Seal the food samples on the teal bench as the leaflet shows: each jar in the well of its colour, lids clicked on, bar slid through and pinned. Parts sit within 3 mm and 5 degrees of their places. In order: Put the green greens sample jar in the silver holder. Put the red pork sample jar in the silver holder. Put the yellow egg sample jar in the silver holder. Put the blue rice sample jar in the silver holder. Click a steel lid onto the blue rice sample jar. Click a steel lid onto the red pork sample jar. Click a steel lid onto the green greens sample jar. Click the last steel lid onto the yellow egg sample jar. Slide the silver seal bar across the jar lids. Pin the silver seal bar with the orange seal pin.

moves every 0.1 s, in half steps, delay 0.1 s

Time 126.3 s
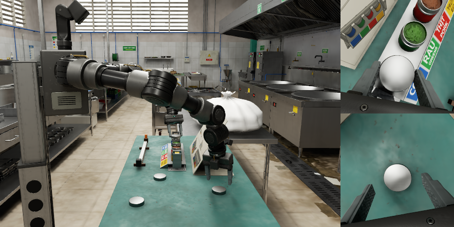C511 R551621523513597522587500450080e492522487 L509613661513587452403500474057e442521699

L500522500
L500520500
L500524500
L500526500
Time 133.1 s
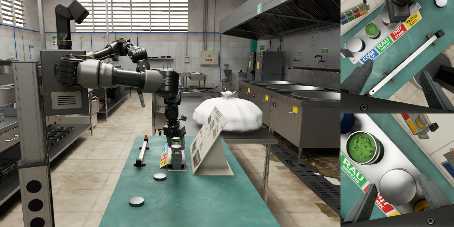C511 R510617620513597522586500450070e497524549 L469560640522594473421501439080e426478711

R499438492500500500510 L423456391489496494500e518454452
R490418468 L422470387489496493500e529452433
R480418439 L425482381489496493500
R470438407 L436500373489496493500
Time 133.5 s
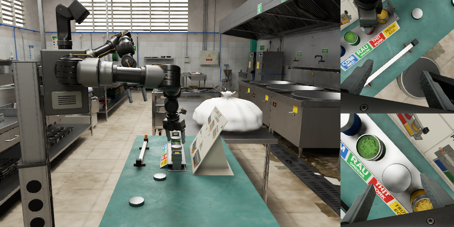C511 R508604615513597522586500450080e499515542 L455554619527590467423500437080e431469699

R464462385 L454518369489496493500
R460486374 L480542372489496493500
R460500372 L503562381489496493500e570544362
R458510374 L527580397489496493500
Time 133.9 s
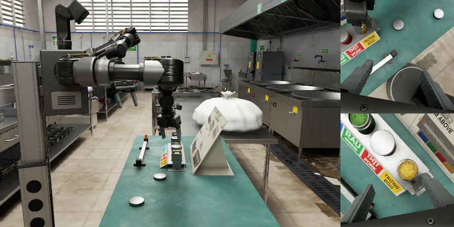C511 R501599592514596523586500450080e501512520 L449560595533587462424500435080e445470672

R456516373 L546590411489496491500
R456520375e475510380 L562598427489494491500
R456524375e467508381 L573602437491494491500
R458526376e458514376 L578604444491494491500
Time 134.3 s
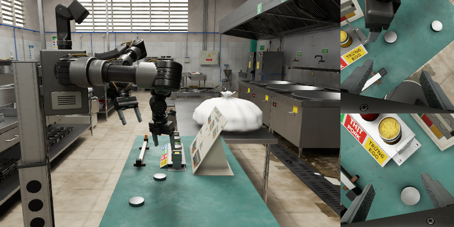C511 R492602568514596523586500450080e496513497 L460578579538582457427499432080e455492659

R458528376 L577606447491496491500
R460528376 L577606449493496491500
R457530378 L577608451493496491500e500616482
R457532378 L575610453493496493500
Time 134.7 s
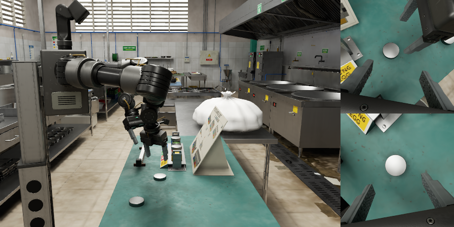C511 R484607544513597522586500450080e483518472 L474598568544578455428499430080e457516656

R459532380 L568608456495498493500e485618478
R459534380 L555596465497498494500e480608479
R457534380 L540580475e478594485
R459534380500498500500 L523548491
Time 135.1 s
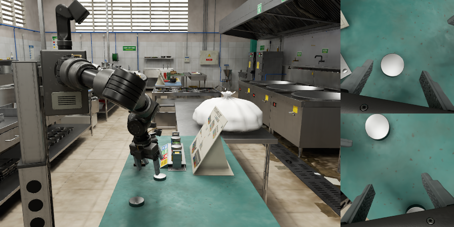C511 R476614521513597522586500450080e462519450 L485617559547575453429500429080e453536650

R461534384
R466530401
R474524422 L501502504
R486514456
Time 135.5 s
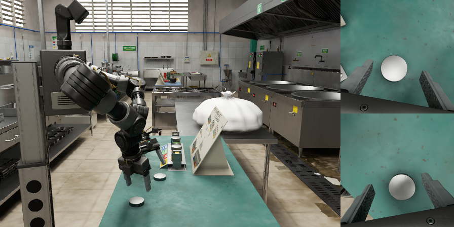C511 R469620501513597523587500450080e442516439 L486619559547575453429500429080e453539650

R494506481 L502502502
hold
hold
hold
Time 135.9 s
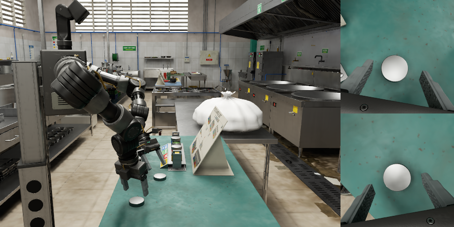C511 R469620499513597522587500450080e440515438 L486620559547575453429500429080e453539650

hold
hold
R500500502
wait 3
L507520495498500500500e490528501
L511540491e482550496
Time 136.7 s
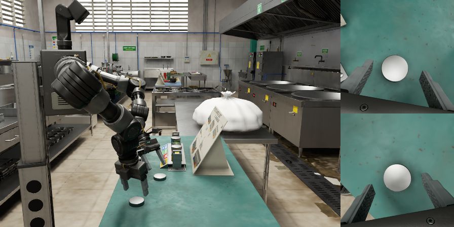C511 R469620499513597522587500450080e440515438 L487622559547574453429500429080e452541650

L513552490e479554487
L513546490e484540482
L509532489e488530484
L503520492500500498460e489524493
